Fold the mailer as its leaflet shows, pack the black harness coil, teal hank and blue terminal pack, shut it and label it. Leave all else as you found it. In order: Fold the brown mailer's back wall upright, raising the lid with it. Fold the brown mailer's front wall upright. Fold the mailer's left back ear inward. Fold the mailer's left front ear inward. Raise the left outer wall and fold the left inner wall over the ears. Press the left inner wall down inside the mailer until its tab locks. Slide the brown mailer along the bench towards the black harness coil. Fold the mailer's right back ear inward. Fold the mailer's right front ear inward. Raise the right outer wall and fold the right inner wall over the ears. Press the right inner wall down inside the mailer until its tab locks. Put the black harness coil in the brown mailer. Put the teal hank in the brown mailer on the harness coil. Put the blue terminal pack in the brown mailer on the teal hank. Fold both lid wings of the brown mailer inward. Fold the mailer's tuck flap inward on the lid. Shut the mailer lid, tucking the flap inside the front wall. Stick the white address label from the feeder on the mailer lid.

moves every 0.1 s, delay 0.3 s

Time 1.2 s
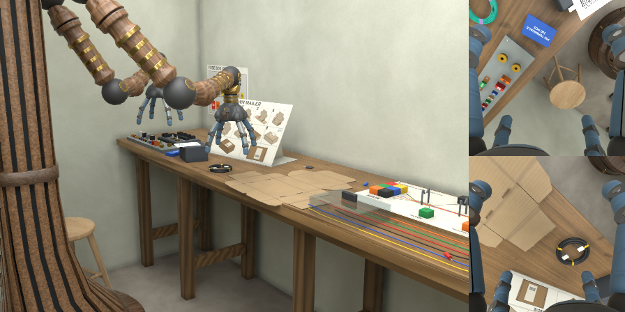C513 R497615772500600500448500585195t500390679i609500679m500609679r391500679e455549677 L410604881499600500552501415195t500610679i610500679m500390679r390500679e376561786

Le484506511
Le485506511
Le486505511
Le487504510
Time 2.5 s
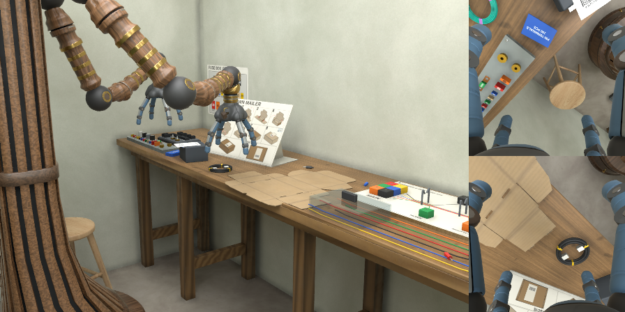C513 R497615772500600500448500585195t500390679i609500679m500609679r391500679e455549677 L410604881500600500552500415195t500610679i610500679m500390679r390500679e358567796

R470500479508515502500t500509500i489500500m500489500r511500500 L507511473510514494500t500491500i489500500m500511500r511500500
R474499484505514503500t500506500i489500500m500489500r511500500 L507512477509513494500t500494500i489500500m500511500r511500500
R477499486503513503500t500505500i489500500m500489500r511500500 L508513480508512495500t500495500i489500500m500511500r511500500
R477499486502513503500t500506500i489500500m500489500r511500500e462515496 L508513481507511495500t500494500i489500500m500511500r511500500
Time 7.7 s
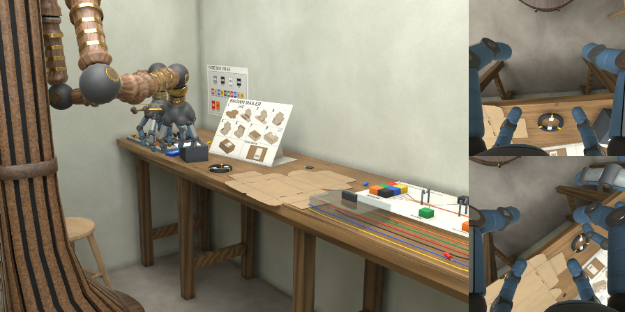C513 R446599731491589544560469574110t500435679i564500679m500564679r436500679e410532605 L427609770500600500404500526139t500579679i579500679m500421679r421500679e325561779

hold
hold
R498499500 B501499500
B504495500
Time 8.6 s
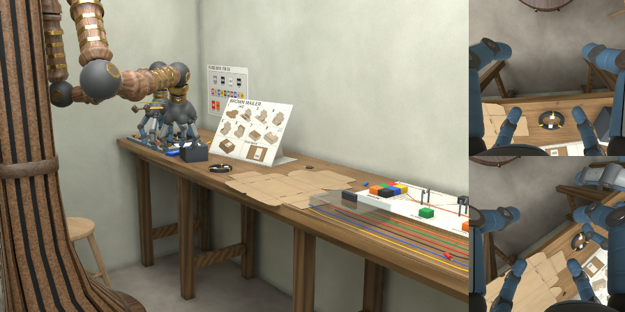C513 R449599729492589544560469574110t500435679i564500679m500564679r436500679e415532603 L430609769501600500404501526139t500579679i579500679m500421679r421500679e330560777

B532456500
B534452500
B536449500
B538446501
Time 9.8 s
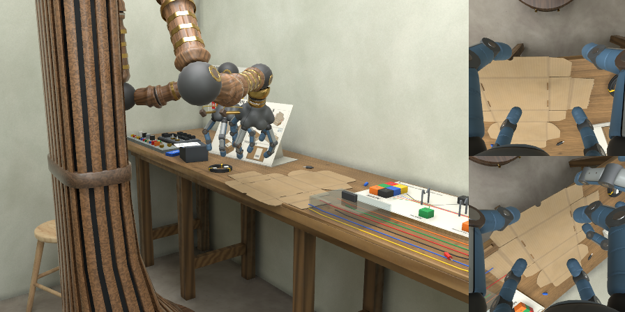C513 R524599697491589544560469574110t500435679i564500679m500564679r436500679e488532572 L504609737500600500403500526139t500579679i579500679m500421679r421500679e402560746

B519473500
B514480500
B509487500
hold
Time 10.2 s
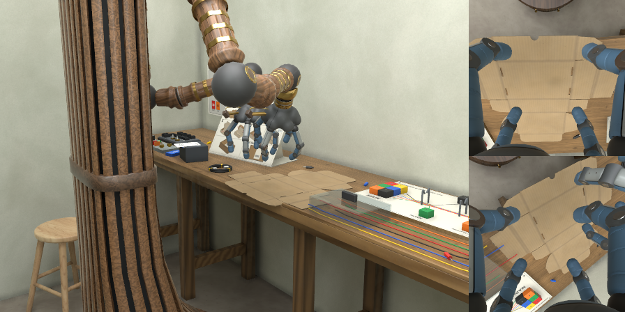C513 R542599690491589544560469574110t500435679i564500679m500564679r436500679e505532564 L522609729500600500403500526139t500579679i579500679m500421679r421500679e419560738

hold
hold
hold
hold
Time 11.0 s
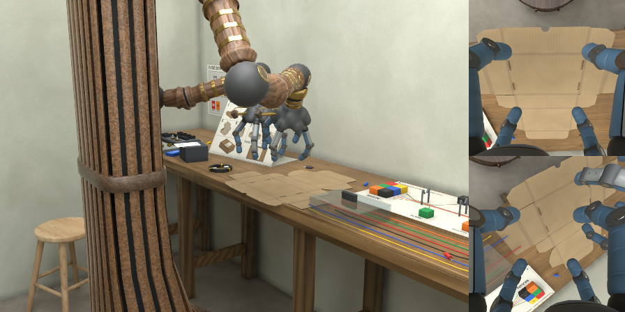C513 R544599689491589544560469574110t500435679i564500679m500564679r436500679e508532563 L525609728500600500403500526139t500579679i579500679m500421679r421500679e423560737

R513501515500501510500 L496519502
R529502529500503520500 L496539503
R532502532499503522500e532523552 L497542504
R527502527499502518500e519521550 L498533503
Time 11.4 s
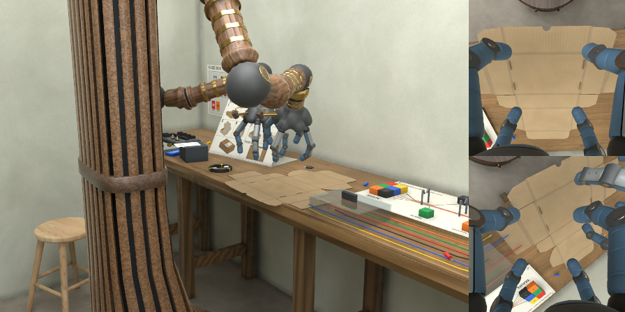C513 R545599689490589544561471574110t500435679i564500679m500564679r436500679e512534566 L525610727501600500403501526139t500579679i579500679m500421679r421500679e422560737

R521501523500502516500e515516544 L496528502
R519501521501503515500 L495526501500499499500
R520503521501503514500 L495523501
R521504521501503514500 L497520501
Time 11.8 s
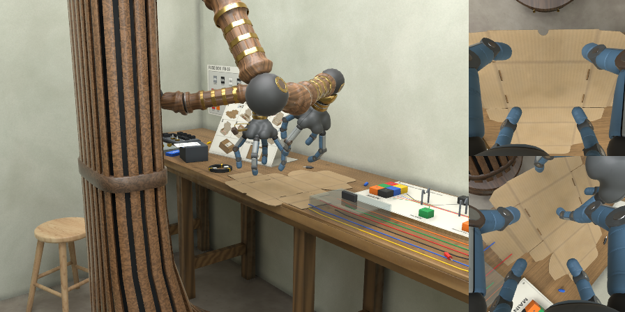C513 R559600702464582545570492571110t500435679i564500679m500564679r436500679e523542588 L524627729500600500403500526139t500579679i579500679m500421679r421500679e420560738

R522505522501504514500 L498519502
R525509523502507514500e523497534 L499518502
R528516523505511515500e517499535 L499516501
R528525521508515513500e509501530 L498514500
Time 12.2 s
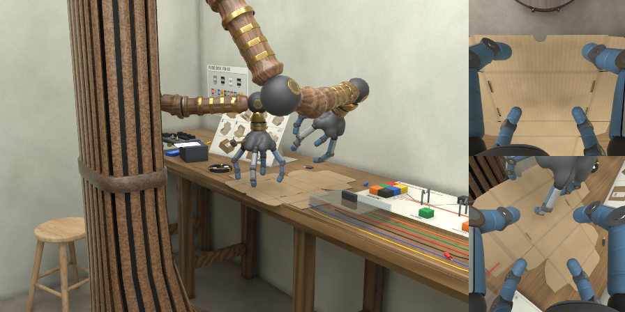C513 R568601711447570548572508569110t500435679i564500679m500564679r436500679e536542603 L523638729500600500403500525139t500579679i579500679m500421679r421500679e419560738

R526533517510520510500e498506523 L498512500
R525539513511524507500e489510519 L498508500
R525543511511526505500 L497508500m500499500
R519536507508521503500
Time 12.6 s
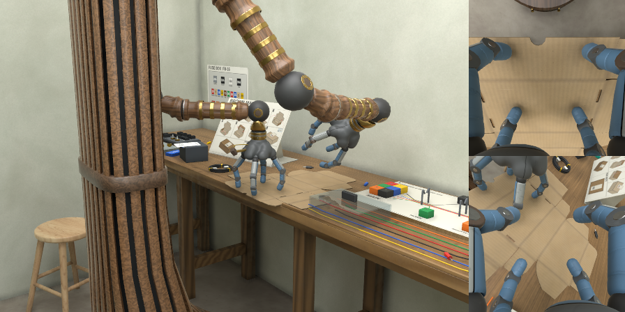C513 R580609721442552563580520557110t500435679i564500679m500564679r436500679e541542617 L523644730500600500403500525138t500579679i579501679m500421679r421501679e419560738

R508518503503511501500 Li501499501m500498500r500498501
R503504500500504499500 Lt500501499i501498501
hold
R499499500 Lm501498500
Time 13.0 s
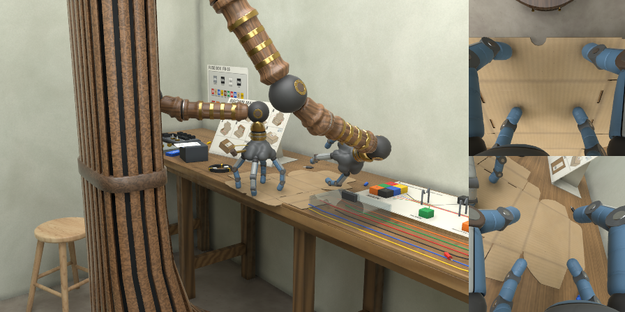C513 R590624726462536585592521532110t500435679i564500679m500564679r436500679e538545624 L523644730501600500403501525139t500579679i579501678m500421679r420501678e420560738

Li502498501
Re496503505 Lm501500500r500497501
Re493504509 Lm500501500
Re493504510 Li502497501
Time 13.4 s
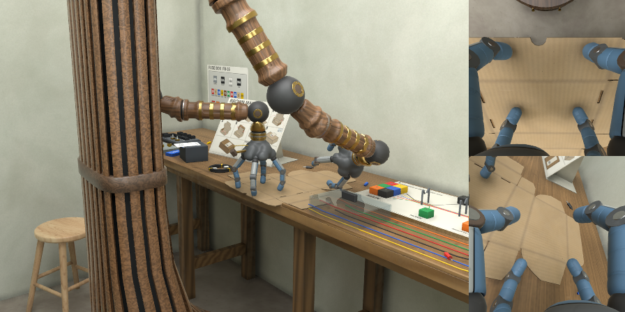C513 R590624726463537585593520531110t500435679i564500679m500564679r436500679e537546624 L523644729501600500403501525141t500580678i579501678m500420679r420501678e420560738

Re494503509
Re495503509 Lt500500501i503497502
Re495503509 Li503497502
Re495503509
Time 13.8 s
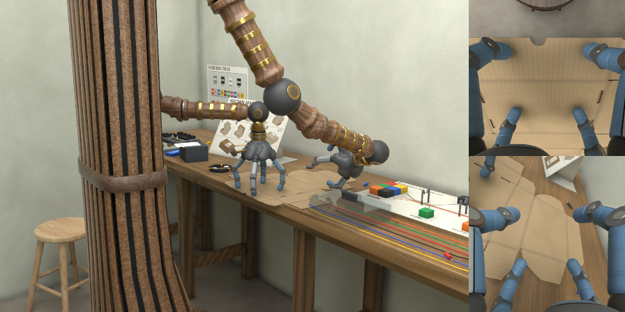C513 R590624726463537585593520531110t500435679i564500679m500564679r436500679e533548627 L523644730501600500403501525141t500580678i579501678m500420679r420501678e420560738

Re496502509 Lr500497501
hold
Re498501505 Li504497501r500496502
L498509500i504496501
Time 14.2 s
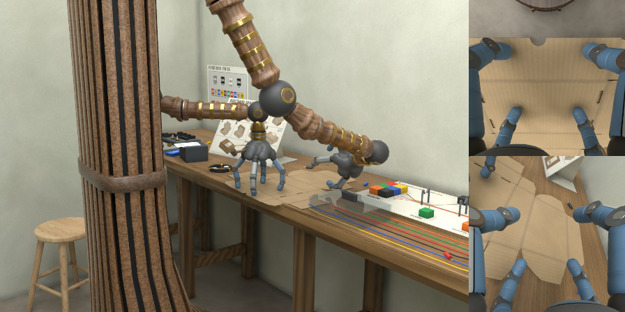C513 R590624726463537585593520531110t500435679i564500679m500564679r436500679e531549631 L523644730500600500403501525140t500580679i579501679m500420679r420501678e420560738

hold
hold
L493509503
L488508506500499500500i504496501r499496501
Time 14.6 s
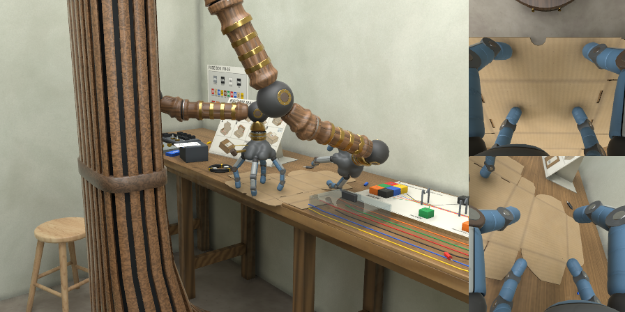C513 R590624726463537585593520531110t500435679i564500679m500564679r436500679e530550632 L523644730500600500403500525140t500580679i579500679m500420679r421500679e420560738

L485508507500498500500
L484508508500498501500i503501500
L482508509500498501500i501502500r495503500
L481507509500498501500i500507500r495505500
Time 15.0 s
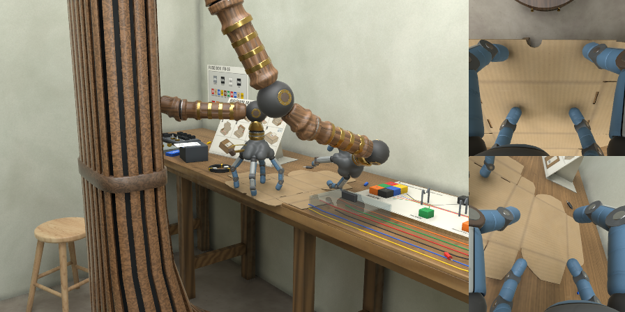C513 R591625726463537585593520531110t500435679i564500679m500564679r436500679e530550632 L521644731501600500403501524140t500580679i582493679m500420679r423492679e417560739

L482506508i498508501r495506500
L484506508500499501500i496509501r496507500
L489506505500499501500t500497499m500504500r503508500
L493506503t500493500i491506501m500509500r509506500
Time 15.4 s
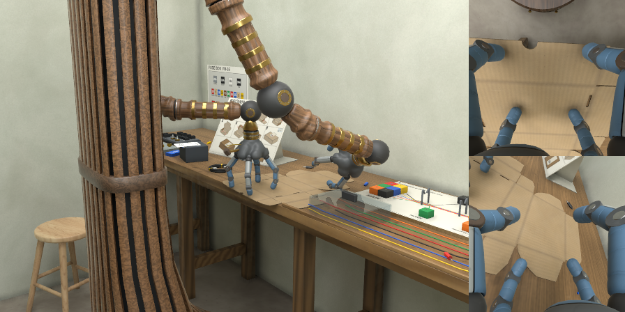C513 R590624726463537585593520531110t500435679i564500679m500564679r436500679e530550632 L515644734501600500402501522140t500580679i585494679m500420679r420493679e411560740

Lt500493500i489505501m500510500r512505500
Lt500503500i495504500m500496500r500504500
Lt500505500i496504500r498504501
L492505504500497501500t500506500i496504500r496504501
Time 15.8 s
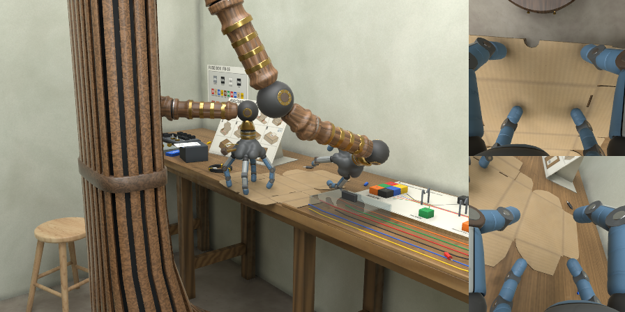C513 R591624726463537585593520531110t500435679i564500679m500564679r436500679e530550632 L514644735501600500402501521127t500575679i583497679m500428679r423498678e410560741

L488505507500495501500t500504500i496505500m499495500
L486505508500494501500t500501500i495505500m499499500r497504501
L486505508500494501500t500499500r497505501
L490505505i496504501
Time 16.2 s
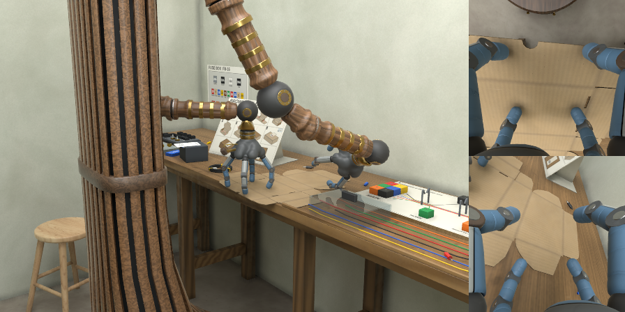C513 R591624726463537585593520531110t500435679i564500679m500564679r436500679e530550632 L512644737501600500401501516142t500581679i581499678m500420679r421498678e408560741

Lr498505501
hold
hold
L496500501i496502501
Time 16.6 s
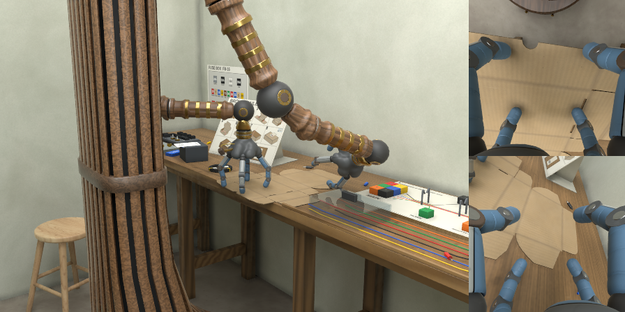C513 R591624726463537585593520531110t500435679i564500679m500564679r436500679e530550632 L510644738501600500401501512141t500580679i580501678m500420679r419500679e406559741

L498494500500501500500r500504500
L506493494500505500500r501501500
L513495488500508500500i502498500r502498500
L516499485500509500500r501497500
L515502487500508500500i503498500
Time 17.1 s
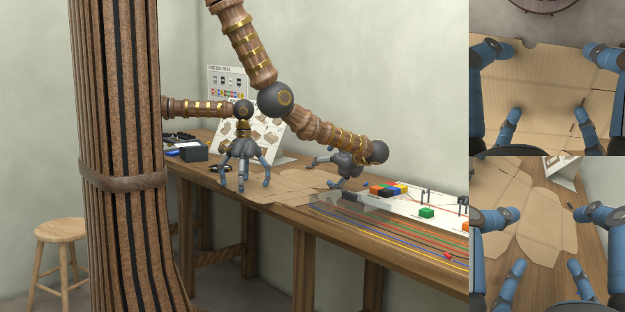C513 R590624726463537585593520531110t500435679i564500679m500564679r436500679e530550632 L511643737500600500401500515141t500580679i577503679m500420679r419504679e407560741

L508506492500505500500
L502509498r501499500
L498506502
L496505504i500499500
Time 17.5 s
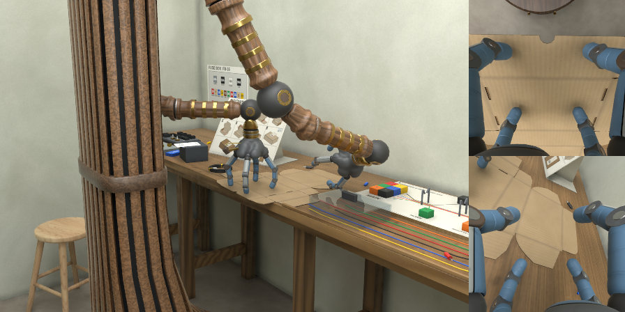C513 R591625726463537585593520531110t500435679i564500679m500564679r436500679e530550632 L517644732500600500404500527140t500580679i579501679m500420679r419501679e413560739

L495505506500498500500
L494505508i499500500r499499500
L492505510500498501500i497500500
L492505510500498501500r496502500
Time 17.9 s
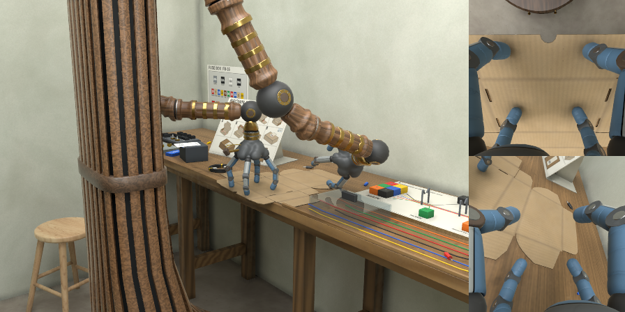C513 R590624726463537585593520531110t500435679i564500679m500564679r436500679e530550632 L517644733501600500403501526140t500580679i582500679m500420679r422499679e413560739

L493505507500498500500i494501501r496503500
Lm500501500r496504500
Li493502501r496504501
Li492502501r496505501
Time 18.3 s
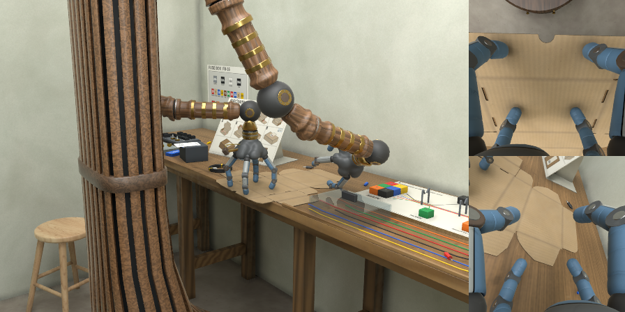C513 R591624726463537585593520531110t500435679i564500679m500564679r436500679e530550632 L515644735501600500403501524140t500580679i584499678m500420679r422497678e411560740

L496504503
R499499499500501500500 L495503502503499496500i491502501
R498499498 L494501501507499491500i491502501r498504501
R497499498500501499500 L493499500508500489500i491502501e474496511
R498499498500502499500 L493498500508500489500i491502501r500501500
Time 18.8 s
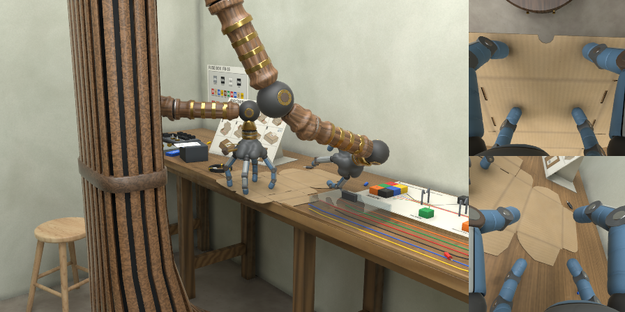C513 R591625726464537585593520531110t500435679i564500679m500564679r436500679e530550632 L515644735502600501403501523140t500580679i583500678m500420679r420500679e409560740

R498499498 L494498499509500489500i492502501r502498500
R499499498500501500500 L495498499509500489500
R499499498500501500500 L495498500508500489500i494502500r502498499
R498499498500502500500 L495499500508499490500
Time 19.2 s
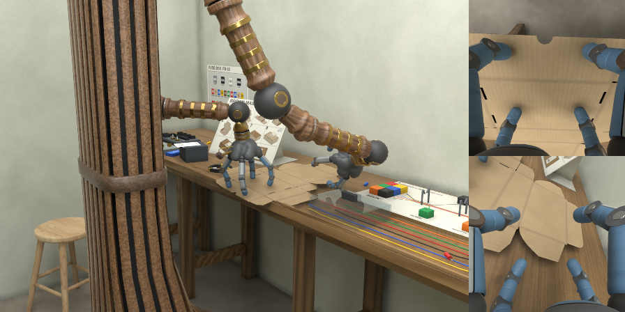C513 R590625725466537586594520529110t500435679i564500679m500564679r436500679e527551631 L514643735517598511404514524140t500580679i579499679m500420679r418503679e399558745

R496499501 L496499500508499491500r501499500
R494499507 L496499500506500492500i496501500
R489500517 L497500501504500495500i497501500
R483500526
